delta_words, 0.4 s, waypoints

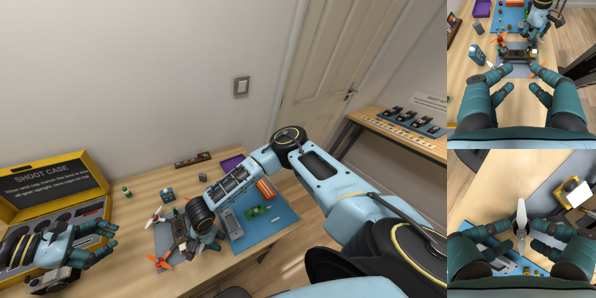R -65 622 188, -1 100 0, -93 -1 36, 26, tips 19 -21 109, 19 21 109, -19 21 109, -19 -21 109. L -319 471 143, 72 62 32, 41 0 -91, 26, tips 19 21 131, 19 -21 131, -19 -21 131, -19 21 131. Base. Camera 1460, 0 67 75, 100 0 0

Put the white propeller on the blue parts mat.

R right 0 close 16t500509500i500492500m500492500r500508500 L right 0 close 1t500500500i500500500m500499500r500501500 B500500500
